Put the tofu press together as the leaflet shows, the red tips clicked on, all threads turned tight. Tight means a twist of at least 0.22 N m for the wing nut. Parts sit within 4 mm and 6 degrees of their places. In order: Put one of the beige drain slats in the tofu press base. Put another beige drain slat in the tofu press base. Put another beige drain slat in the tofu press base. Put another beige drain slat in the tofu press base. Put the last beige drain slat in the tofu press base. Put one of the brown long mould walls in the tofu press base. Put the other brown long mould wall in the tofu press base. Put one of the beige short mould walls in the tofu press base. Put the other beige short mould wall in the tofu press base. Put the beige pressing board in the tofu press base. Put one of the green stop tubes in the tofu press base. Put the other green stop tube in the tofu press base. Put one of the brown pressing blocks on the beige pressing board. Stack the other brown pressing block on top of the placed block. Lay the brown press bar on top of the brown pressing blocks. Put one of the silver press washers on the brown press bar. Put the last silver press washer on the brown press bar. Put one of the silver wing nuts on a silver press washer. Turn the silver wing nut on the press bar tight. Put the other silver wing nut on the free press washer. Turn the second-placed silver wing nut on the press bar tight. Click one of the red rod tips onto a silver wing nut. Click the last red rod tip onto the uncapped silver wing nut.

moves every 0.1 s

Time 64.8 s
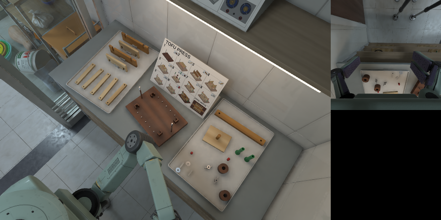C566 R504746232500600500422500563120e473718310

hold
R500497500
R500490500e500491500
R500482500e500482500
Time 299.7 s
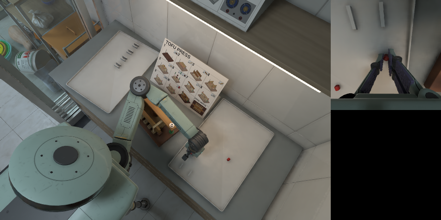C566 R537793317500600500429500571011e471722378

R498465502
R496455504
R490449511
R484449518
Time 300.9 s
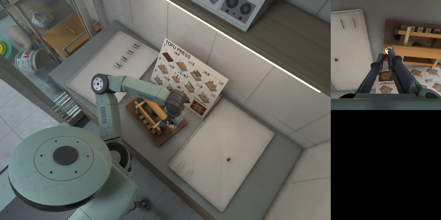C566 R510749345501600500429501571011e430716379

R497509504
hold
hold
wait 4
R499502500
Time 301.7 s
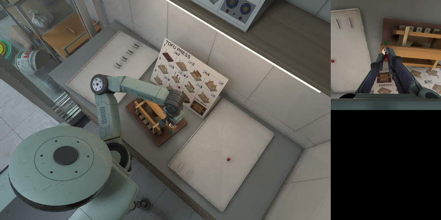C566 R509752346500600500429500571011e429717379

R499504500
R499505500
R500505500
R500505500
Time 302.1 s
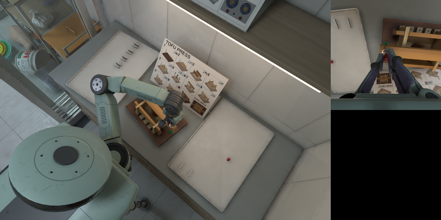C566 R509754346500600500429500571011e428718379

R500505500
R499505500
R499506500
R499508500
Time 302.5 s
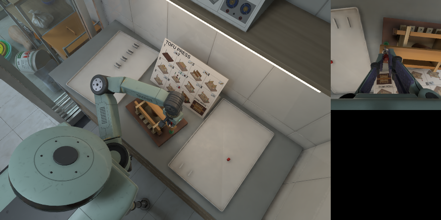C566 R509755346501600500429501571011e428719380

R499509500
R499509500
hold
hold
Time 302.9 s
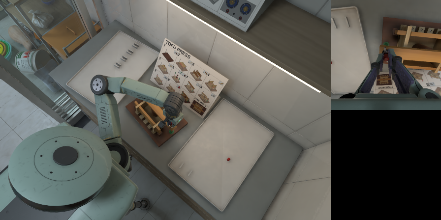C566 R509756346501600500429500571011e428719380

R499503500
R499502500
R499501500
R499499500
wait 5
R499499500500500500513
hold
